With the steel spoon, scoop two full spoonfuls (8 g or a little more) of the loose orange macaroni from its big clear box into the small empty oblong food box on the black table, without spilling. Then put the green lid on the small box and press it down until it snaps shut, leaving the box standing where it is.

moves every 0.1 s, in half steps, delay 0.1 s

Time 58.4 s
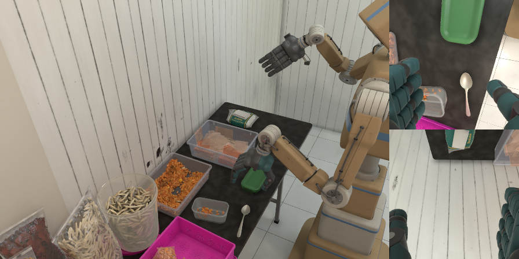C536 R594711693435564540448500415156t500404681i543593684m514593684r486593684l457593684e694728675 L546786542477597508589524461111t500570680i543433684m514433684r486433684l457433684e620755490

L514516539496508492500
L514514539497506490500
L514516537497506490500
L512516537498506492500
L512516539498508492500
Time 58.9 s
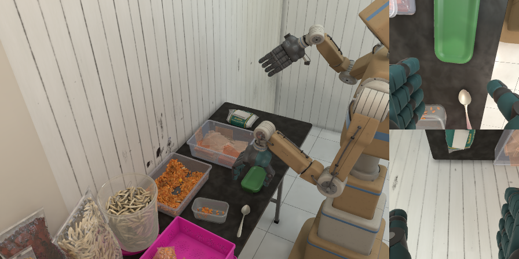C536 R594711694435564540448500415156t500404681i543593684m514593684r486593684l457593684e694728675 L550791553487599506588515454111t500570680i543433684m514433684r486433684l457433684e621756505

L512516537498506492500
L510518535498506492500
L508518530498504494500
L505518522
L501520518500502500500
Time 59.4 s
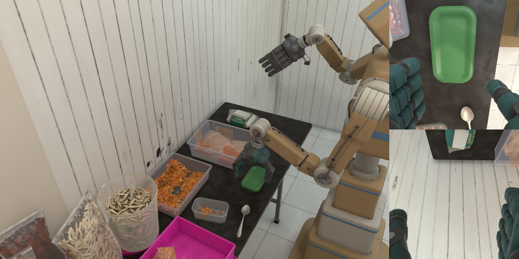C536 R594711694435564540448500415156t500404681i543593684m514593684r486593684l457593684e694728675 L553796564494600503586506449111t500570680i543433684m514433684r486433684l457433684e621756517

L499520514
L499518512
L500516508
L500510504
L500504502
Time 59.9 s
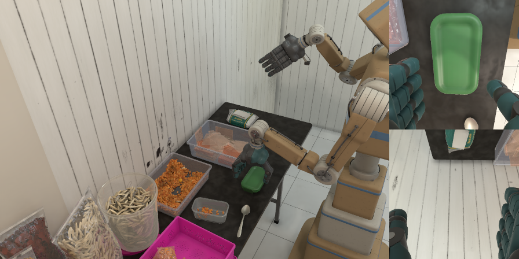C536 R594711694435564540448500415156t500404681i543593684m514593684r486593684l457593684e694728675 L553802568495600503585506448111t500570680i543433684m514433684r486433684l457433684e622755521

L500500500
hold
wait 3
L502498496
L500498494
hold
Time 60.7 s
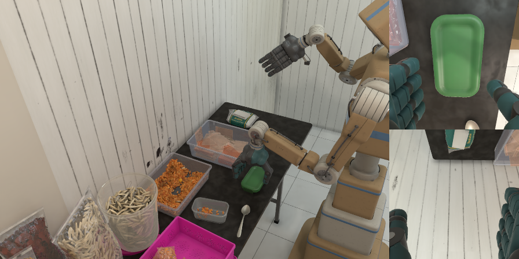C536 R594711694435564540448500415156t500404681i543593684m514593684r486593684l457593684e694728675 L552803569494600503585506448111t500570680i543433684m514433684r486433684l457433684e622755521

hold
L502498498
hold
L502502498
L502506500
L504514500500500498500
L506522500
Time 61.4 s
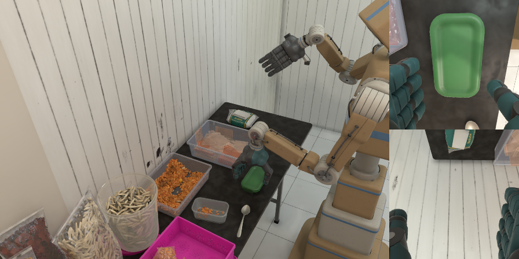C536 R594711694435564540448500415156t500404681i543593684m514593684r486593684l457593684e694728675 L552804569494600503585506448111t500570680i543433684m514433684r486433684l457433684e623755521

L506526500
L506528500
L502524498502500500500
L500522498
L500518498
